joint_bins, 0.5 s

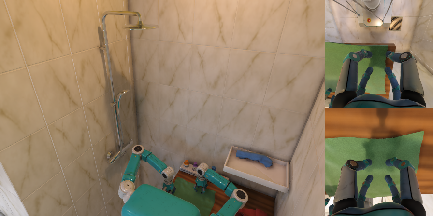R joints 82 40 -61 102 -93 99 32, 444 -110 52, 0 -1 -100, -71 -71 0, 45, tips 0 -29 123, 29 0 123, 0 29 123, -29 0 123. L joints 95 44 -75 132 -86 82 -119, 299 86 50, 1 -4 -100, -70 71 -3, 45, tips 0 29 123, 29 0 123, 0 -29 123, -29 0 123. Torso joints 332. Base. Camera -615 -357 1357, 77 42 -49, 47 -88 0

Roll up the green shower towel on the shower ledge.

151 81 119 73 124 129 124 91 128 128 128 128 128 128 128 128 128 128 128 128 126 127 129 128 126 124 128 91 128 128 128 128 128 128 128 128 128 128 128 128 128 128 128 128
